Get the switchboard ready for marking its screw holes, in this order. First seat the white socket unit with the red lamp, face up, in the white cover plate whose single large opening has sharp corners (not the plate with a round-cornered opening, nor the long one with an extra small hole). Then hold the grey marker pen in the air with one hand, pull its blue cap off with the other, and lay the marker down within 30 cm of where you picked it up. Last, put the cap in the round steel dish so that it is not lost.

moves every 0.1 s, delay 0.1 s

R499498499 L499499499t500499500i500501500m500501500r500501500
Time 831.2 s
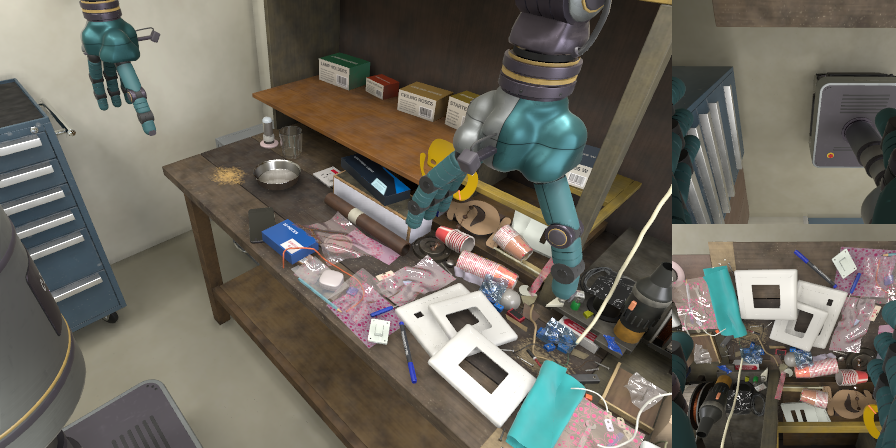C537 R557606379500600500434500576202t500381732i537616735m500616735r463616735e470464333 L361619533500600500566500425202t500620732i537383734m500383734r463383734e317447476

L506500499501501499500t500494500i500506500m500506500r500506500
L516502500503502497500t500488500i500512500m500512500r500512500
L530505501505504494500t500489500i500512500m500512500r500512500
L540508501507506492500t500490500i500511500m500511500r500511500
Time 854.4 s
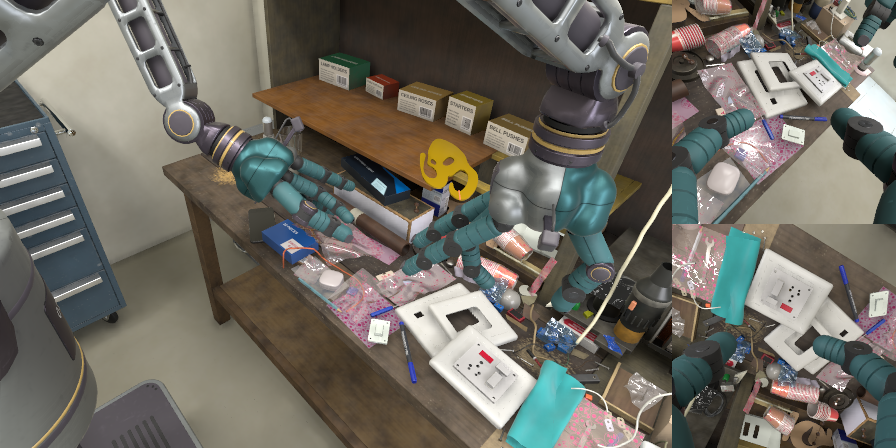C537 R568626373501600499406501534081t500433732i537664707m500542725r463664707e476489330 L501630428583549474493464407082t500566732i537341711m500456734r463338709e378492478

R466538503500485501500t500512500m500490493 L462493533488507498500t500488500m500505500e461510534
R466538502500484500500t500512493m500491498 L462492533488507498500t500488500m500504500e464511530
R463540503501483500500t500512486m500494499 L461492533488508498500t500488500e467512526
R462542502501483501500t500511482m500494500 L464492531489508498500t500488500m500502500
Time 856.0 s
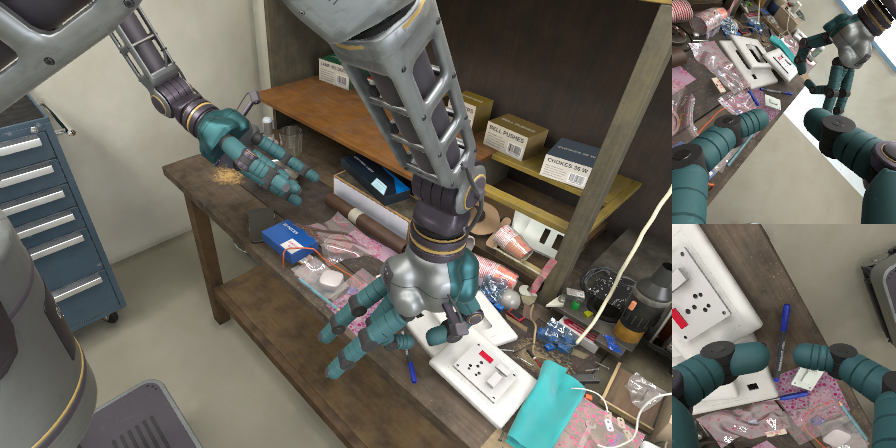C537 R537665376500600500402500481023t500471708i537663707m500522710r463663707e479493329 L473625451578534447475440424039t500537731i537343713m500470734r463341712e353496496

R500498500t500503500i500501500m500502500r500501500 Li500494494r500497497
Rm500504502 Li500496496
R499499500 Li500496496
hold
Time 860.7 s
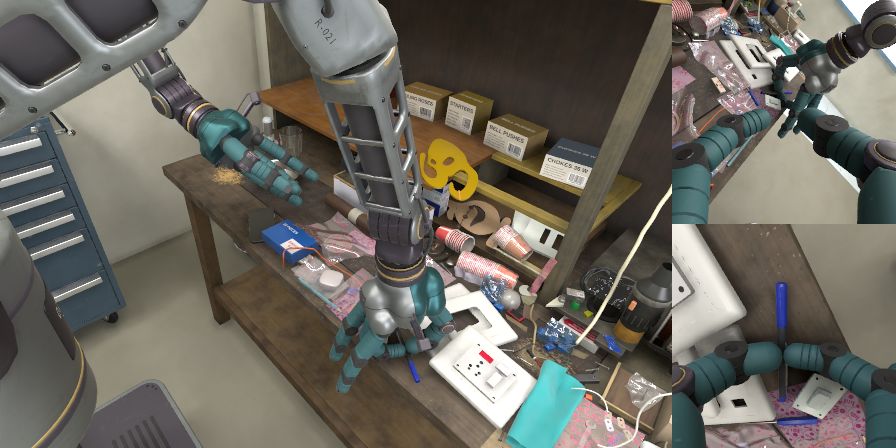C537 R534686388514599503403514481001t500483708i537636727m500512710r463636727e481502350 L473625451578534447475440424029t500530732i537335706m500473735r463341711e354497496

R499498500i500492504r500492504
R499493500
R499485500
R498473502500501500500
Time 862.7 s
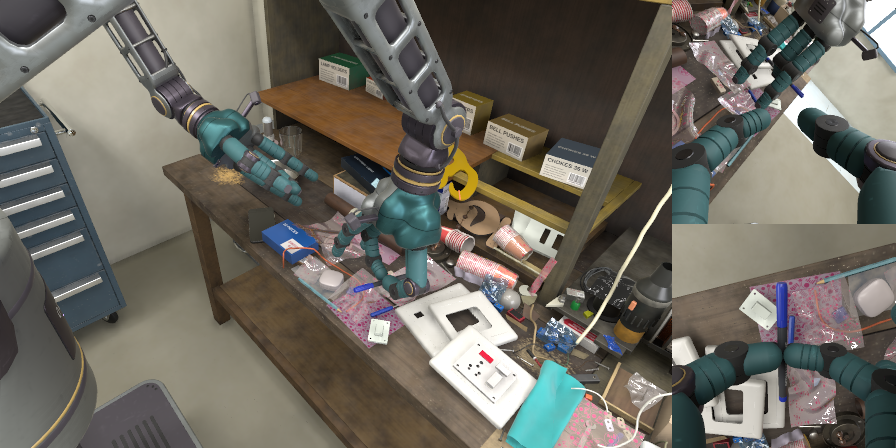C537 R523656409484599498458495591001t500483708i537625732m500512710r463625732e473492360 L473625451578534447475440424029t500530732i537335706m500473735r463341711e354497496

R491485515499529506500 L513503490
R491485515499529507500 L523507483
R491485514499530507500 L530510480
R490485514499529507500 L535512476
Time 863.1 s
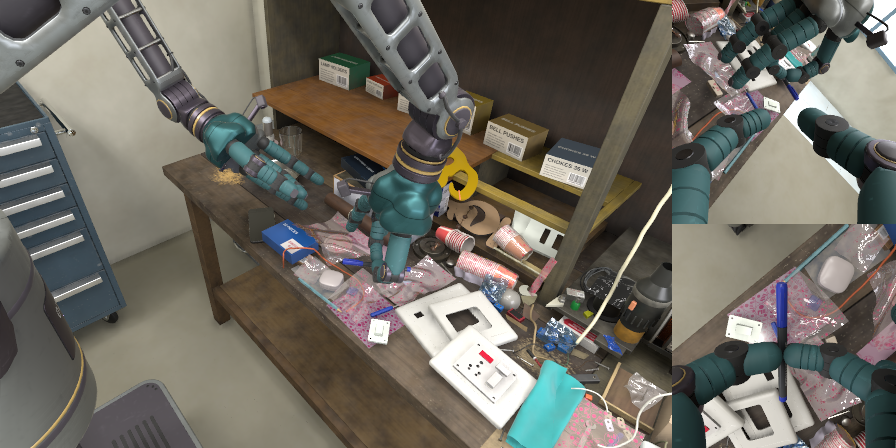C537 R519651415477597505499495600001t500483708i537625732m500512710r463625732e472491361 L478627448578534447475440424029t500530732i537335706m500473735r463341711e358499496

R490485515500529506500 L538512473
R489485514500529506500 L536511474
R490485513499528506500 L531510477
R492488509500519505500 L524507483
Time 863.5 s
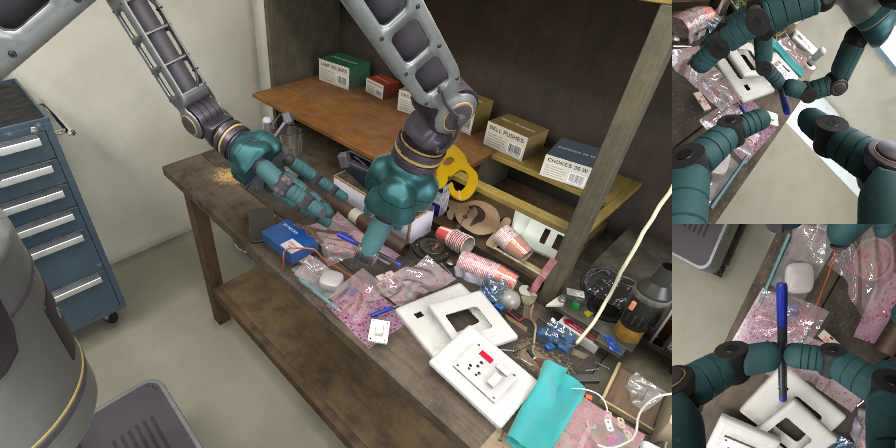C537 R515646421473595515541498591001t500483708i537625732m500512710r463625732e469488361 L493633438577534446474439425029t500530732i537335706m500473735r463341711e370507494

L518505488
R499498500 L509502493
L503500497
hold
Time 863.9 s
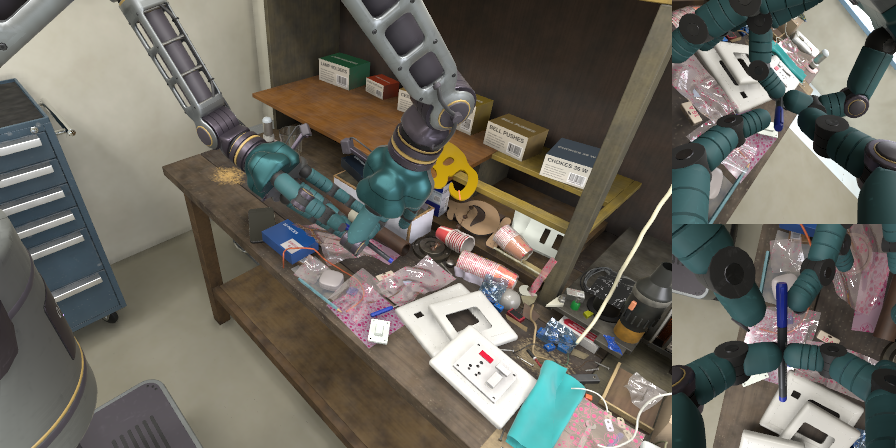C537 R514643424472594519556500583001t500483708i537625732m500512710r463625732e468486360 L501636432577534446475439425029t500530732i537336706m500473735r463341711e376512492

hold
R498498500500500500500
hold
hold
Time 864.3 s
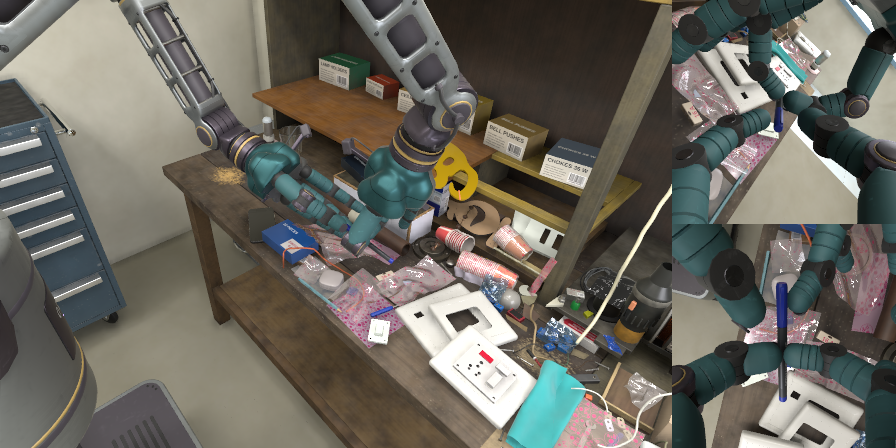C537 R514643424472594519556500583001t500483708i537625732m500512710r463625732e469486360 L501636432578534447475440424029t500530732i537336706m500473735r463341711e376511492

L498498501
hold
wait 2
Rt500504498i500503498m500493496r500503498 L499499501t500496500m500504500r500495495
Rt500508496i500507496m500486492r500507496 L499500502m500505500
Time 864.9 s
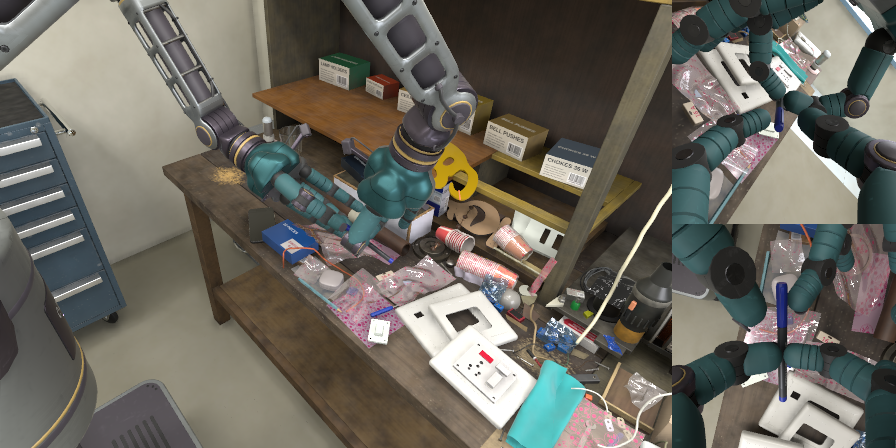C537 R514643424472594519556500583001t500483708i537625732m500512710r463625732e469486360 L501635432578534447475440424029t500530732i537335706m500473735r463341711e376511492

Rt500512493i500506497m500479487r500506497 L499501502t500496500
Rt500513493i500501500r500501500 L499501502t500496499i500502501m500507498r500495496
Ri500497502m500478486r500497502 Lt500499500i500501500m500501500r500494494
Rt500514492i500495502r500495502 Lt500497499i500501500m500505498r500495495
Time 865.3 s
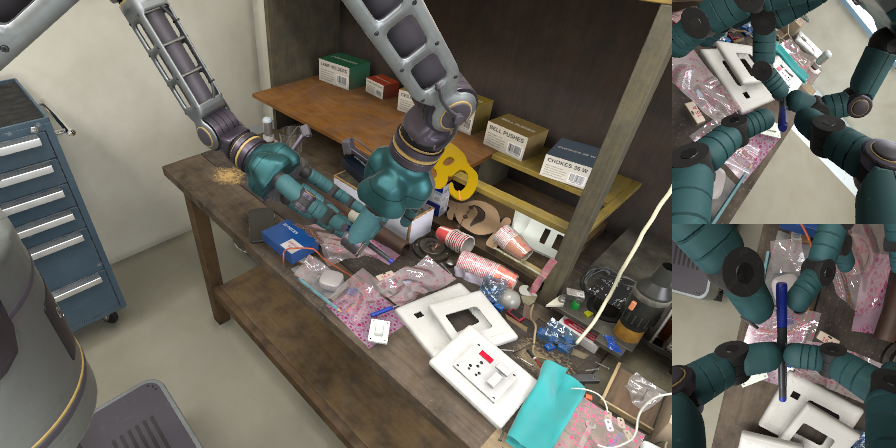C537 R514643424472594519556500583000t500483708i537630729m500512710r463630729e469486360 L501636433578534447475440424020t500526731i537336707m500478734r463342712e376512492

Lt500500501i500498498m500498501r500494494
Lt500499501m500501501r500494494
L499499500t500497501m500502501r500493494
Rt500513492i500499501r500499501 Lt500495500m500504500
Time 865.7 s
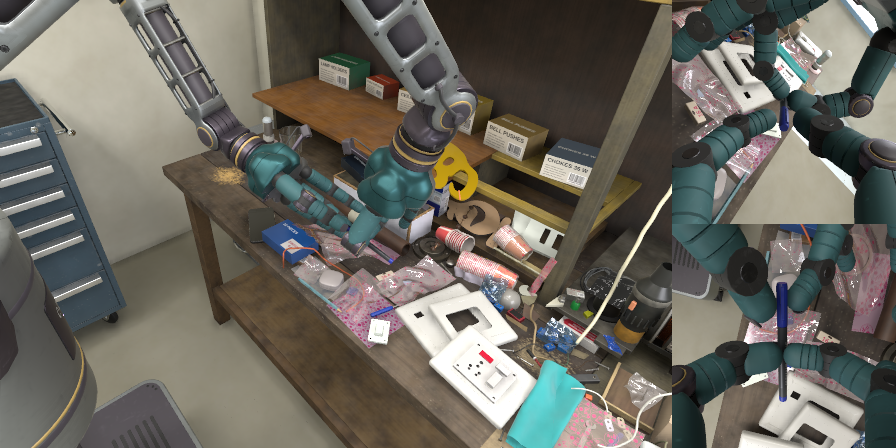C537 R514643424472594519556500583000t500484708i537625732m500512711r463625732e469486360 L501636433578534447475440424017t500525732i537336706m500479735r463342712e376512492

Lt500495500m500505500
Lt500495500m500505500
Lt500495500m500505500
Lt500497499i500501501m500505498
Lt500489495i500506505m500518492r500504504
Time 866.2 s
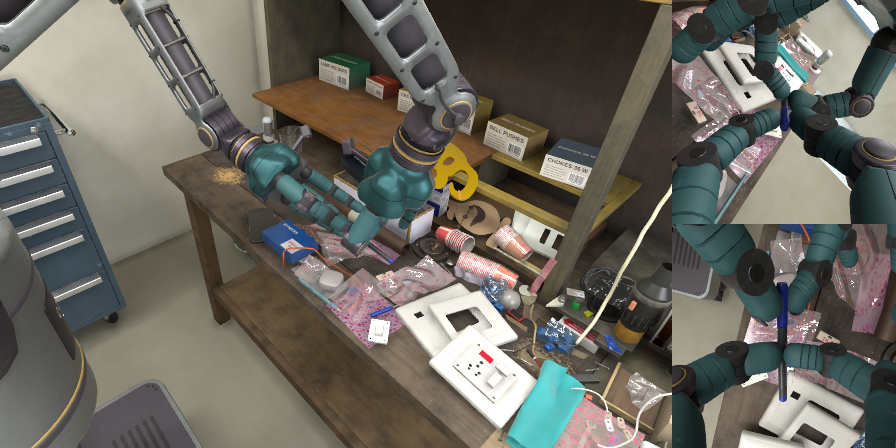C537 R514643424472594519556500583000t500484708i537624732m500512711r463624732e469486360 L501637433578534447475440424007t500519732i537336706m500484735r463336707e376512492

Lt500481491i500509508m500529485r500509508
Lt500479490i500510508m500532483r500512510
Lt500479490i500510508m500533483r500511509
L497497500i500510507r500511509
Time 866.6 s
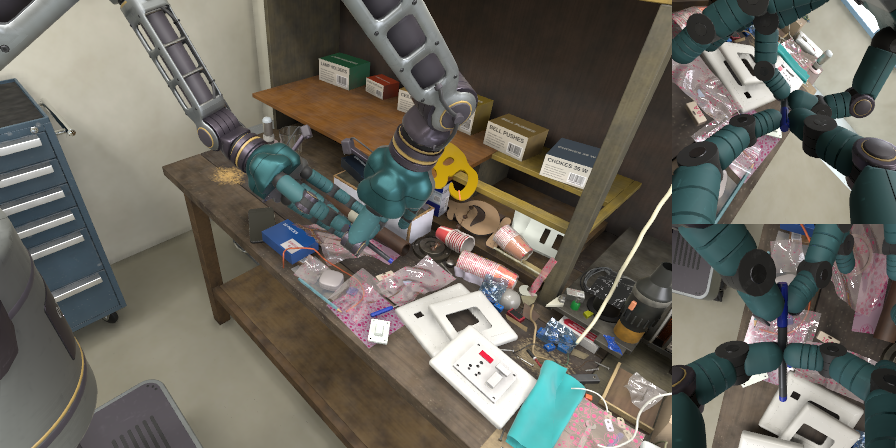C537 R514643424471594519556500583000t500484708i537624732m500512711r463624732e469486360 L502637433578534447475440424003t500518731i537345714m500486734r463345715e376512492

L495497501i500511507r500510507
L494496502i500511507
L493496504i500511507
L492495505i500511506r500499499
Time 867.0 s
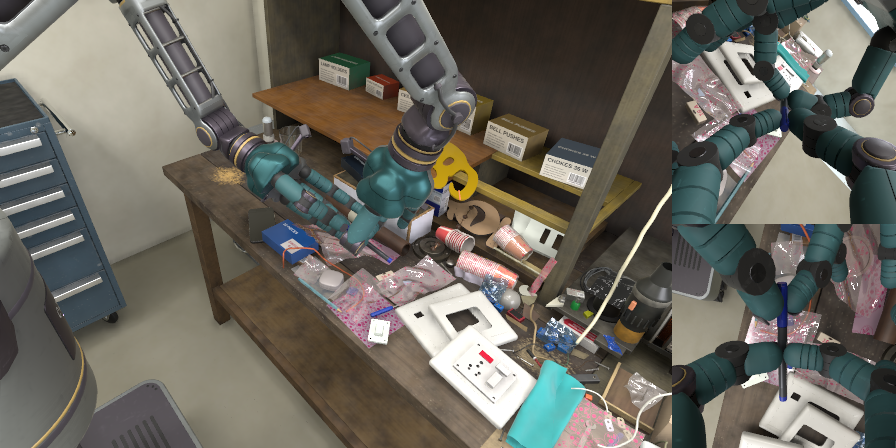C537 R513643424471594519556500583000t500484708i537624732m500512711r463624732e468486360 L501636434578534447475440424003t500518731i537358723m500486734r463361726e376512492

L490494506i500511506
L490494505i500511506
L488494506i500509505
L486493508
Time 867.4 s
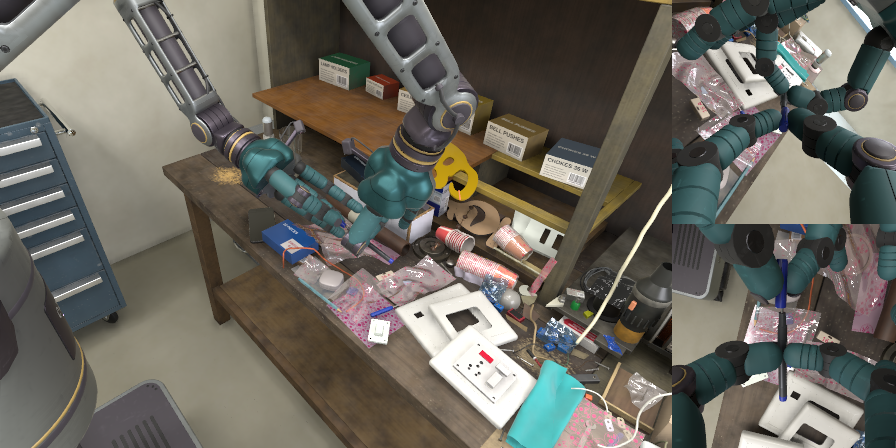C537 R514643424471594519556500583000t500484708i537624732m500512711r463624732e469486360 L497635436578534448475440424003t500517731i537371730m500486734r463364728e373510493

L485492510
L485492509
L486493508
L489494506
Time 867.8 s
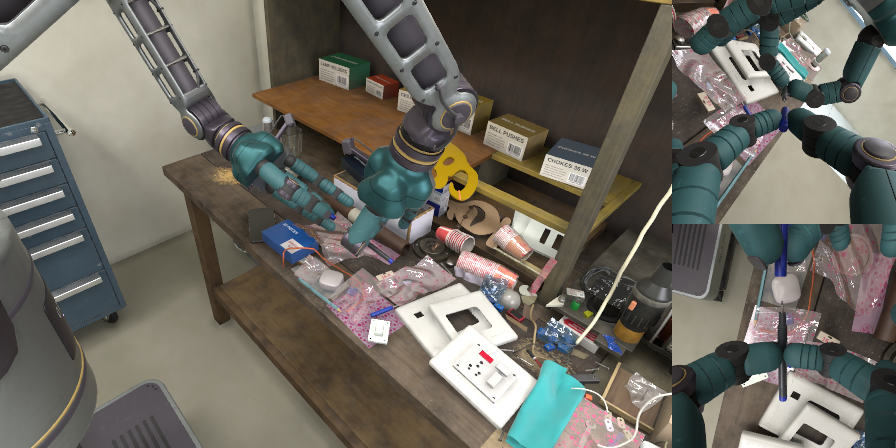C537 R514643424471594519556500583000t500484708i537624732m500512711r463624732e469486360 L492633440578535448476440424003t500517731i537375732m500486734r463364728e369507494

L491495505
hold
hold
hold
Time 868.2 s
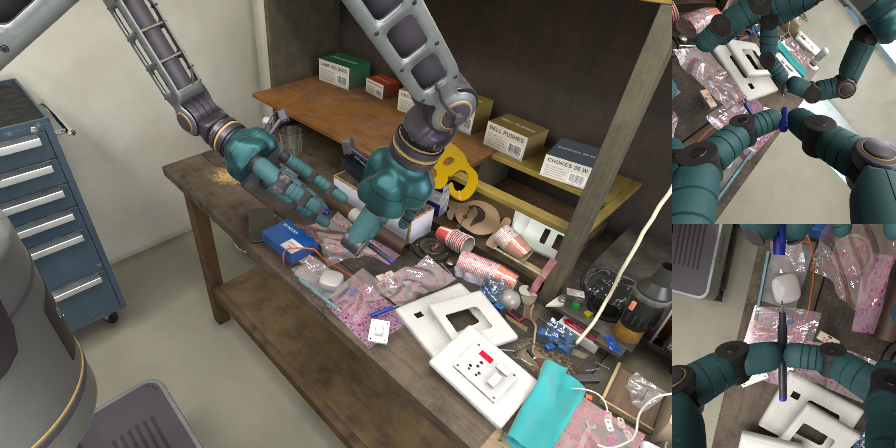C537 R514643424471594519556500583000t500484708i537624732m500512711r463624732e469486360 L489631441578534447475440424003t500517731i537375732m500486734r463364728e366505495

hold
hold
hold
L499498499
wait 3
R502503494500489498500t500512493m500479486 L494500511502498501500t500482492i500501500m500530486
R506508489501478495500t500509495i500499500m500482489r500499500e506512508 L489502523505496504500t500486494m500524489r500494496
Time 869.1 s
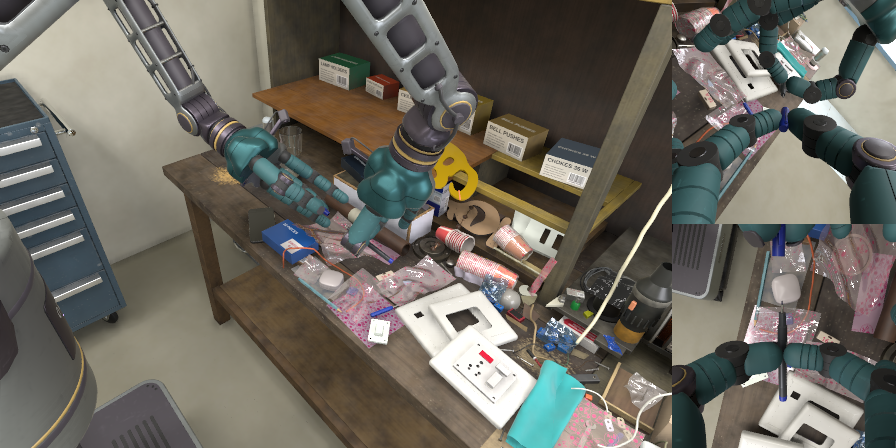C537 R514643424472594519556500583000t500484708i537624732m500512711r463624732e469486360 L489631441578534447475440424003t500517731i537375732m500486734r463364728e366505495

R508512486501471494500t500508496m500485490e508515508 L483504537507493506500t500488495m500520491
R507512486501471494500t500506497m500487492 L480505542509492507500t500490496m500518492
R507513484501471493500m500488492 L478507548510491508500t500491497m500516494
R508512484501471493500t500505497i500501500m500489493 L478507549511491509500t500492497m500514494
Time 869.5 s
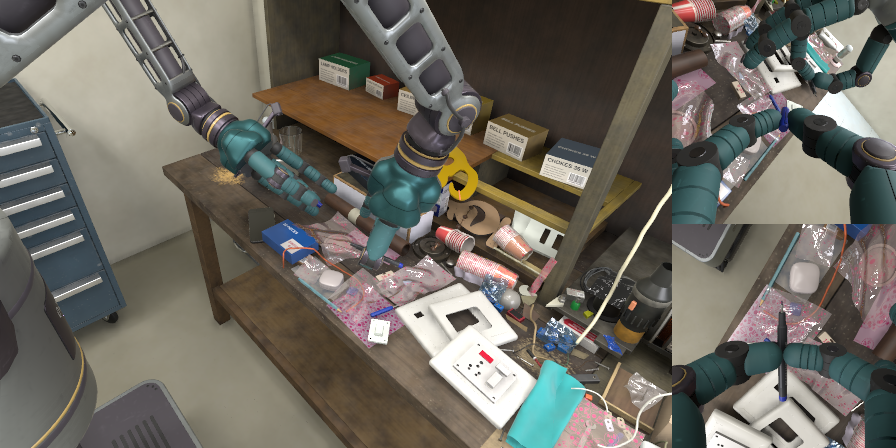C537 R517648419472595511523496597000t500483708i537623733m500512711r463623733e471490361 L484634454579544457486445418004t500517731i537376732m500486734r463364728e361498494

R508512484501470493500m500490493r500501500 L478507550511491509500t500493498m500513495
R508512485501470493500t500504498m500490494 L478506550511491509500
R507513485501471493500m500491494 L478507550511490510500m500512495
R507512484501471493500 L479507549511490510500t500493497
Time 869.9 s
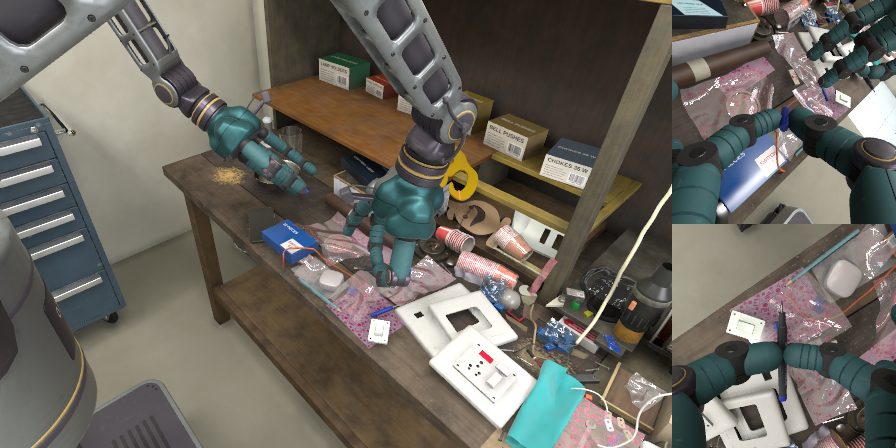C537 R521654412478597502480493598000t500483708i537624732m500512711r463624732e473493360 L475638475577558475502457410004t500518732i537376732m500486734r463364728e355490491

R507512483501471493500 L479508549511490510500e503486487
R507512484501471493500 L479507550511490509500m500511496e508487486
R507512484501471493500 L479507550511490509500t500494498e513488484
R507512484501471493500 L479508550512490509500e519490482
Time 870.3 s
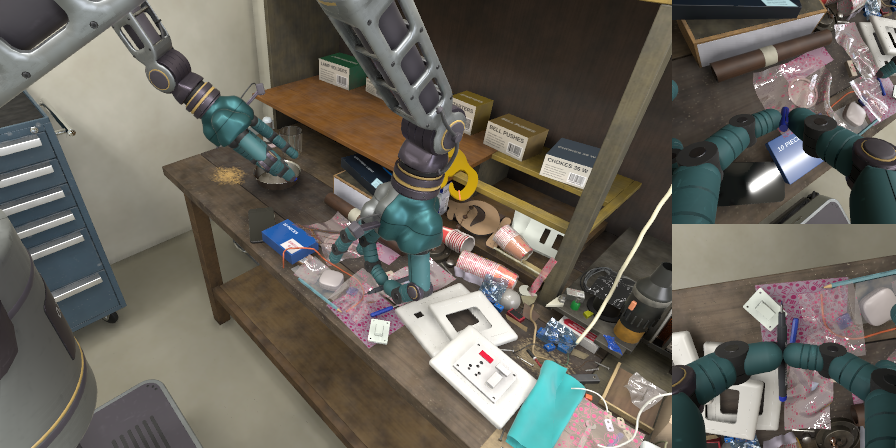C537 R524659406486599497442495581000t500483708i537624733m500512711r463624732e474493358 L467642495572570493519471406004t500518732i537376732m500485734r463364728e353483486

R507512483501471493500 L479508550512490510500e526492478
R507512483501471493500 L479508550512490510500e533493474
R507512483501471493500 L480507551512489510500e539496471
R507512483502471494500 L480507551512489510500e545500470
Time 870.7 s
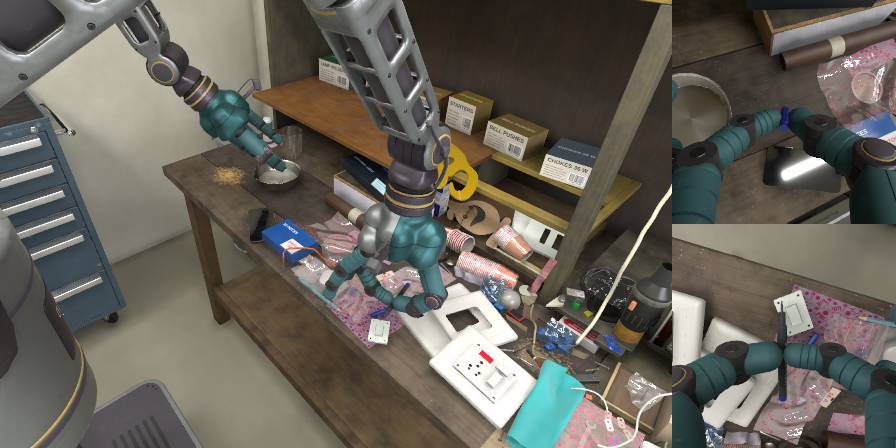C537 R528665399497600495413500550000t500483708i537624733m500512711r463624732e475493355 L458646516562577512534488407005t500518732i537376732m500485734r463364728e359479480

R507512483502471494500 L480507549512490509500e549504468
R508512482502471494500 L482507546511490509500
R507514483501471493500 L485506538510491508500
R506516485501473494500 L489504529508493506500
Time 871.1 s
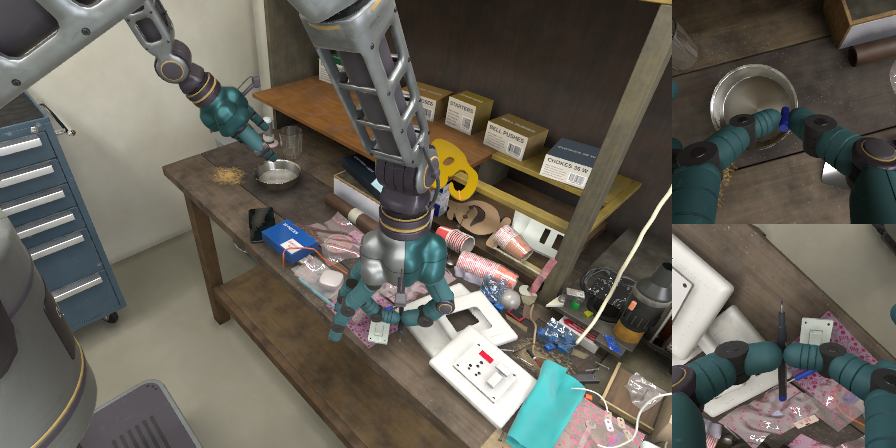C537 R531671393507600498401507510000t500483708i537624733m500512711r463624732e476493350 L450650536550581530546504411005t500518732i537376732m500485734r463364728e372480471

R504522488501481496500 L493501516506496504500
R503528491501490498500 L497500506
R501526495501497499500
R500519498
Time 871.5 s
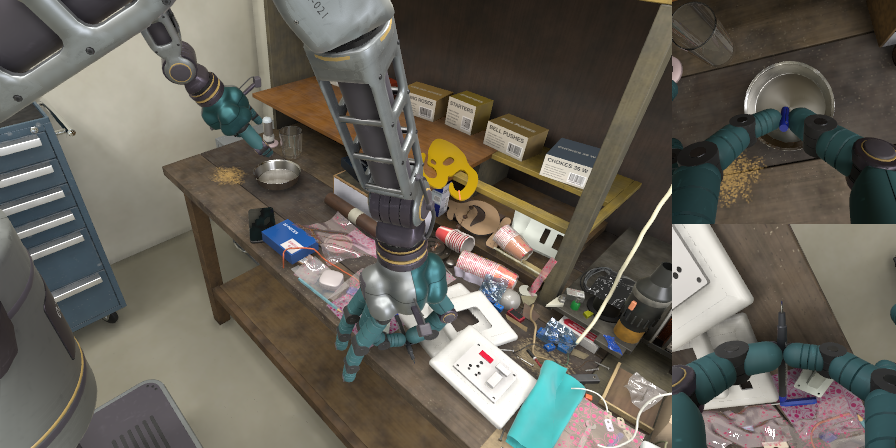C537 R534680388513599502403513481000t500483708i537624733m500512711r463624732e480498347 L446651545544581538550513414005t500518732i537376732m500485734r463364728e380482466

R499508500
hold
hold
R499498500
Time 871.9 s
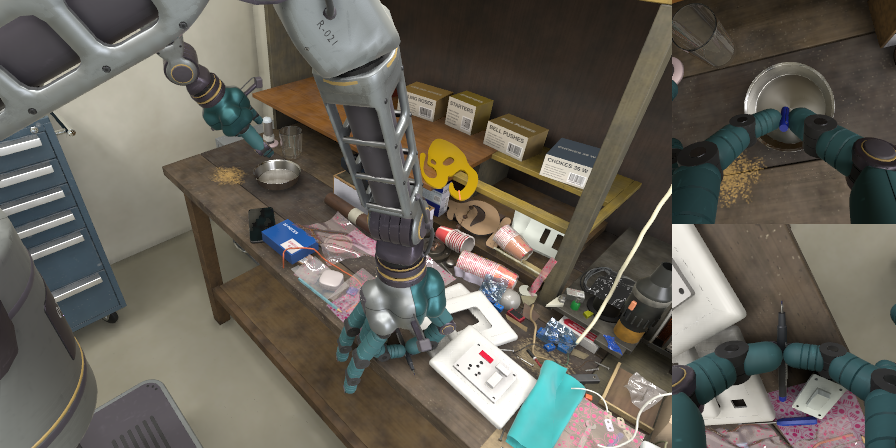C537 R534686387513599503403514481000t500483708i537624733m500512711r463624732e482502348 L447651545543581539550514415005t500518732i537376732m500485734r463364728e382482464

hold
Rt500502499m500496497 L501503501
Rt500500501m500499500 L504512504
R499494500t500499500m500501500 L508523507
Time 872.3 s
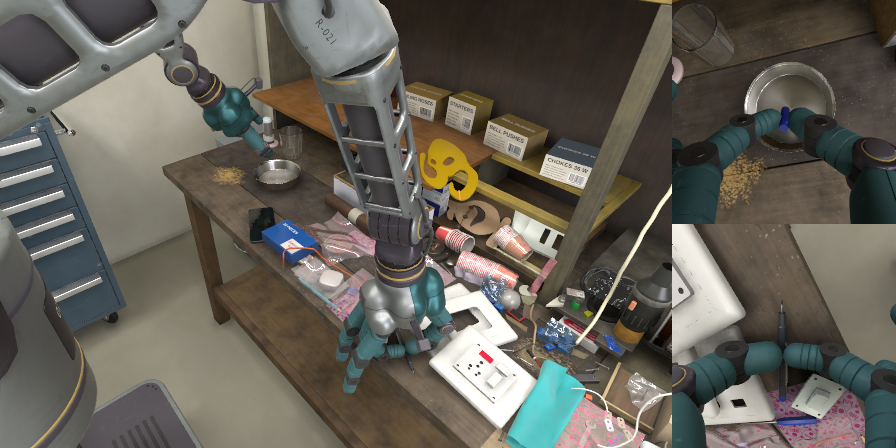C537 R534686387513599503403514481000t500483708i537624733m500512711r463624732e482501349 L447652545543581539551514415005t500518732i537376732m500485734r463364728e383483464

R499488500t500498500m500502500 L511532511e522535511
R499478500t500497500m500503500 L511535510
R498470498t500495500i500507497m500505500r500507497e492483492 L507534508501500499500
R497462495t500494500i500522488m500508500r500522488e489477487 L503528504
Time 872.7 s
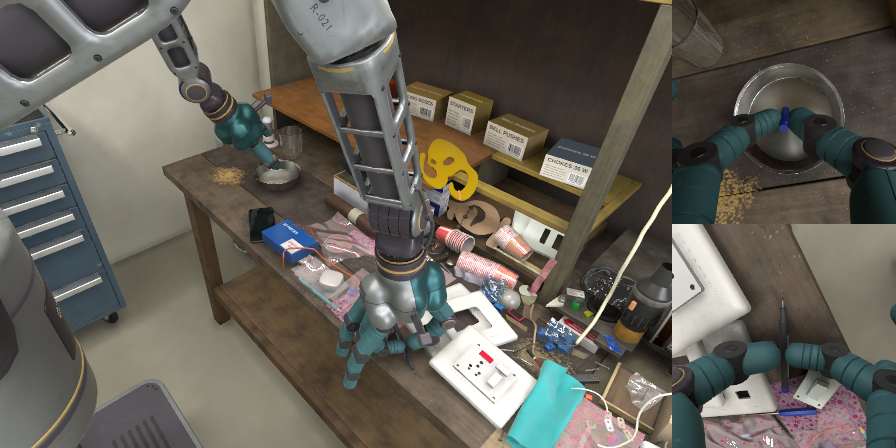C537 R534681387514599503403514481005t500481709i537624732m500514711r463625732e480498347 L452666549543582539550514415005t500518732i537376732m500485734r463364728e389494469

R495456491i500527484r500527484e487474481 L500521501
R495454489t500497499i500526482r500526483e487474477 L499511500
R495456488i500519486r500519486e487476476 L498504499
R495463488i500513490r500512490
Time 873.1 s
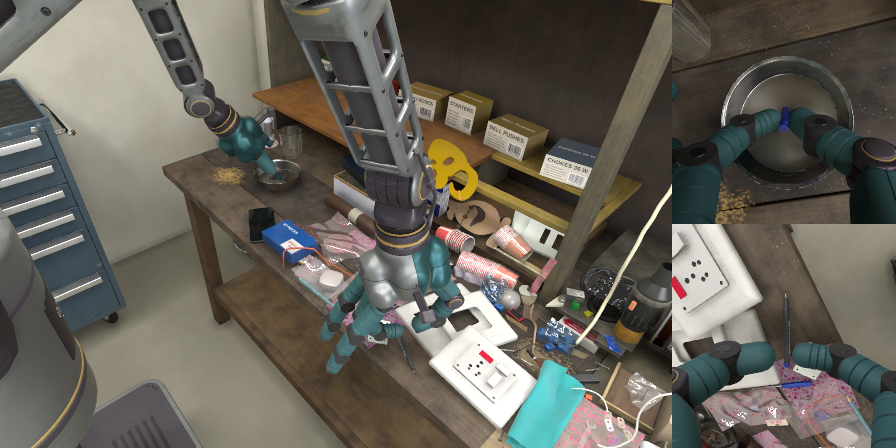C537 R533664384514599503403515481017t500476708i537653715m500521711r463654715e474486341 L453674550544581539551514415005t500518732i537376732m500485734r463364728e394503470

R496470490i500507494r500507494
R497479493i500503497
Rr500502498
hold
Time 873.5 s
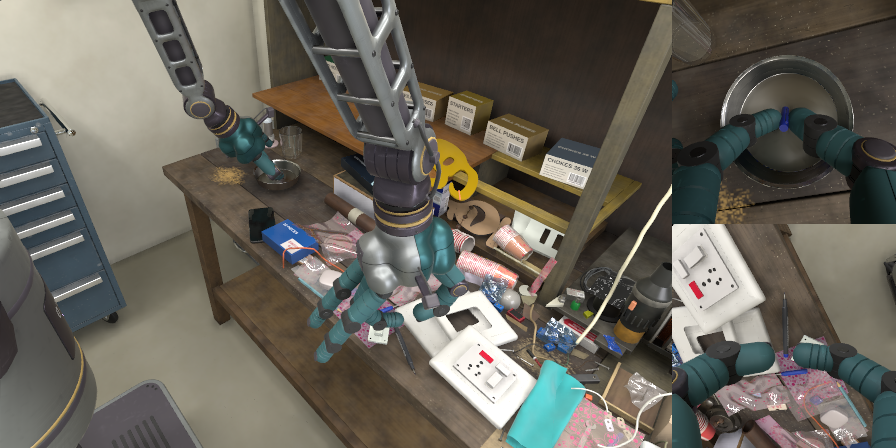C537 R532654381514599503403514481017t500476707i537663708m500521711r463663707e468478333 L452674550544581539551514415005t500518732i537376732m500485734r463364728e395503470

hold
hold
L499498500t500495498m500508497r500496497
Lt500498499m500503499r500498499
Lt500501500m500499500r500499500
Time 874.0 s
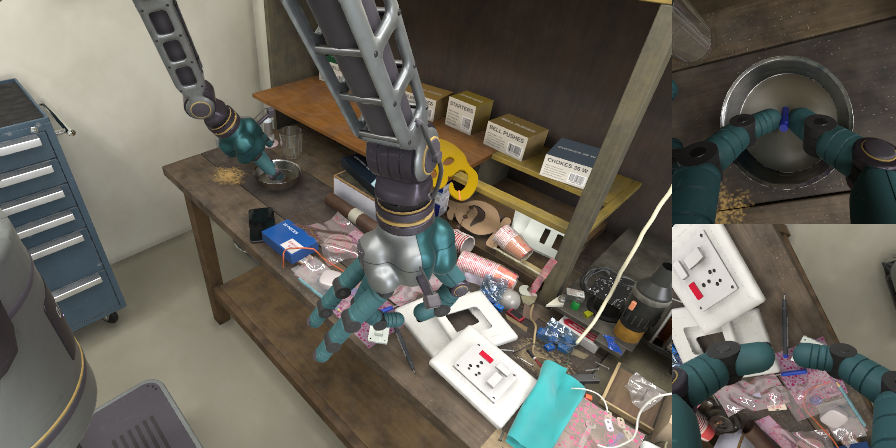C537 R532654381513599503403514481017t500476707i537664707m500521711r463664707e468478333 L453674550544581540551514415005t500518732i537376732m500485735r463365729e395503470

Lt500502500m500499500
Lt500502500m500498500
Lt500503500m500498500r500500501
Lt500506500i500488495m500494500r500492495
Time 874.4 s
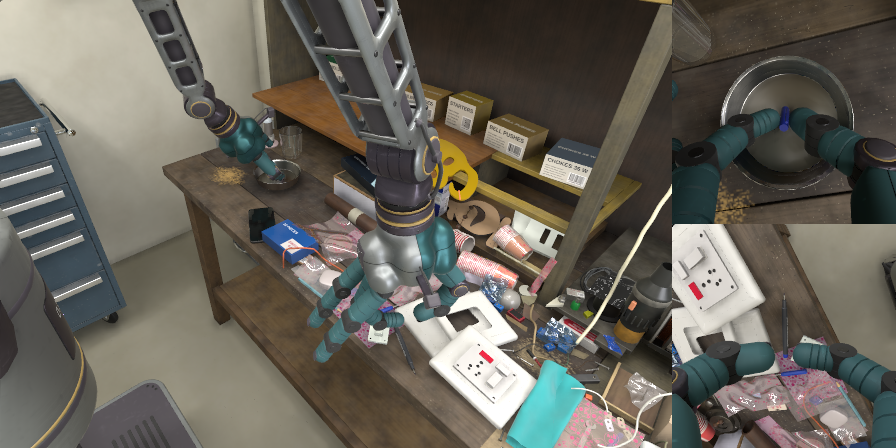C537 R532654381513599503403514481017t500476707i537664707m500521711r463664707e468478333 L453674550544581540551514415009t500521732i537376732m500483735r463364728e395503470

Lt500508500i500478488m500492500r500485489
Lt500506500i500474484r500484489
Li500479486r500479484
Li500483487r500482486
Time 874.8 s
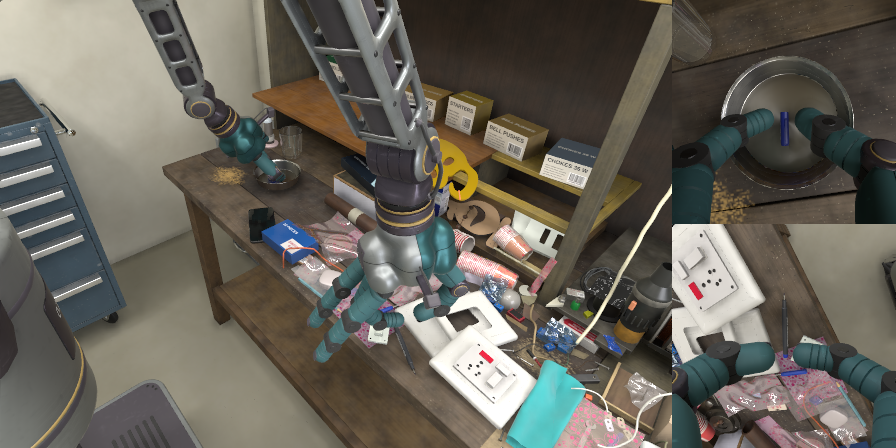C537 R532654381513599503403514481017t500476707i537664707m500521711r463664707e468478333 L453674550544581540551514415024t500528732i537353720m500476735r463353721e395503470

Li500488491r500489491
L498497499i500491493r500494494
L497489498i500494496r500496496
L495479496r500496496
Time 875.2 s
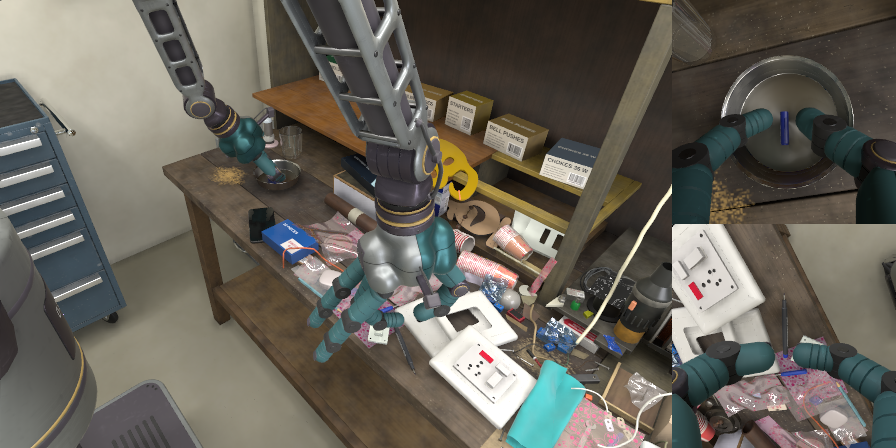C537 R532654381513599503403514481017t500476707i537664707m500521711r463664707e468478333 L452673549544581540551514415025t500528732i537338708m500475735r463340711e395503470

L492465493r500494494
L489456490
L487449490r500494494e474459490
L487449490e471459489
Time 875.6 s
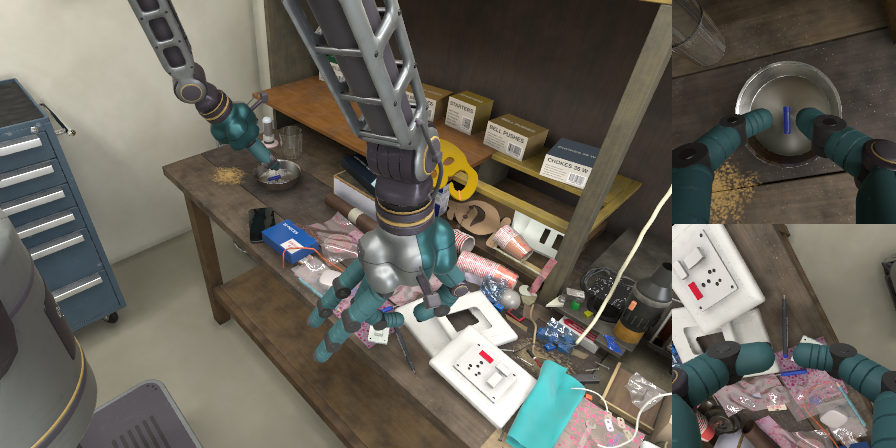C537 R532654381513599503403514481017t500476707i537664707m500521711r463664707e468478333 L449659547544580540551514415025t500528732i537336707m500475735r463341711e390492467

L488455491e472466491
L491465493
L494481496
L498492499
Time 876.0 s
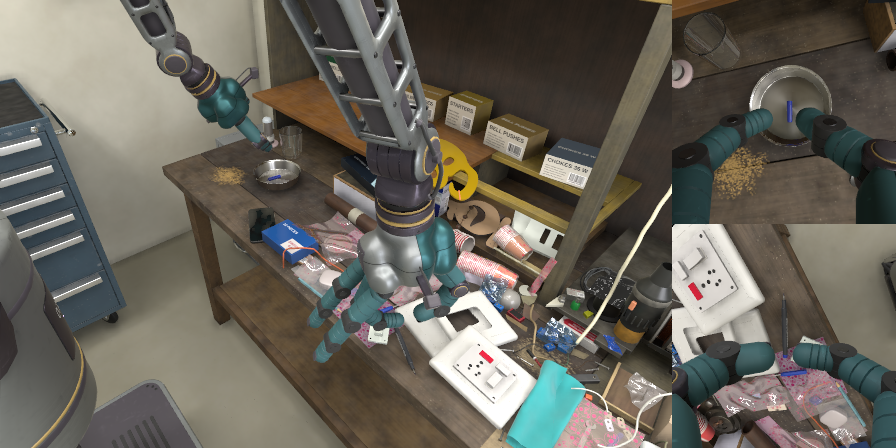C537 R532654381513599503403514481017t500476707i537664707m500521711r463664707e468479333 L445643543544580540551514415025t500528732i537336707m500475735r463341711e380477461

R499498500
hold
hold
hold
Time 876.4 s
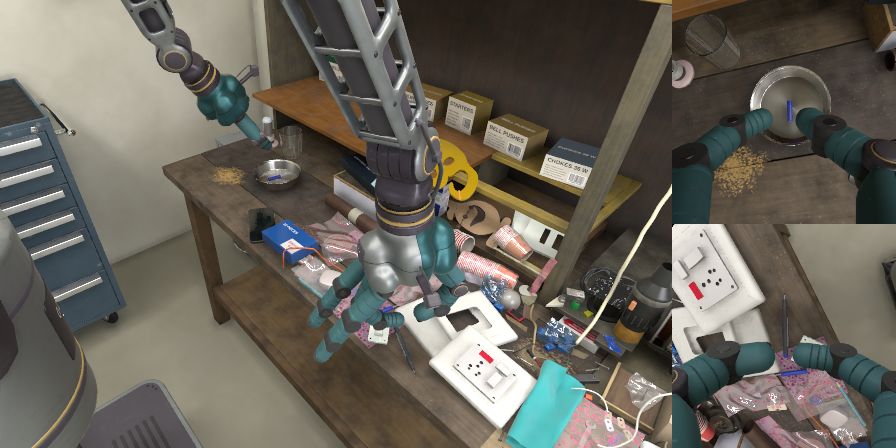C537 R532654381513599503403514481017t500476707i537664707m500521711r463664707e468478333 L445643543544581539551514415025t500528732i537336707m500475735r463341711e378476461

hold
hold
R499498500
hold
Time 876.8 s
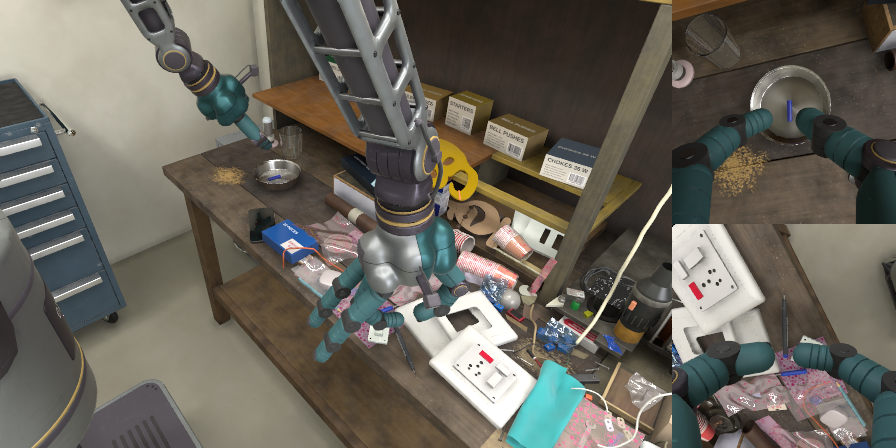C537 R532654381513599503403514481017t500476707i537664707m500521711r463664707e468478333 L445643543544581539551514415025t500528732i537336707m500475735r463341711e377476461

hold
hold
hold
hold
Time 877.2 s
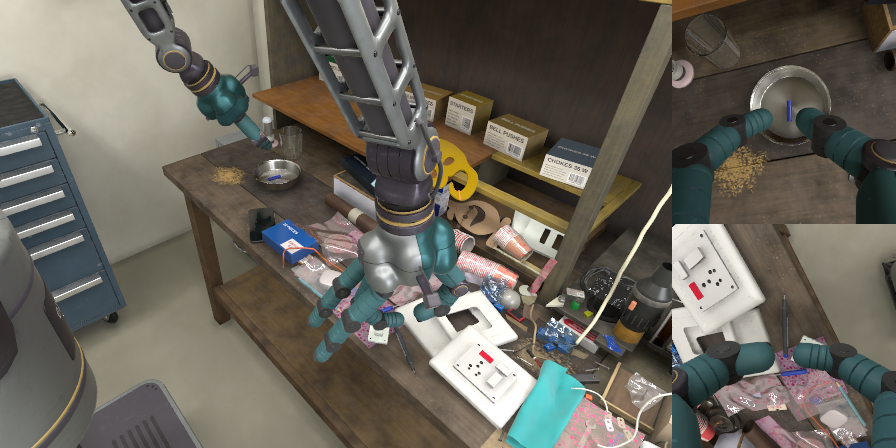C537 R532654381513599503403514481017t500476707i537664707m500521711r463664707e468478333 L445643543544581539551514415025t500528732i537336707m500475735r463341711e378476461

done
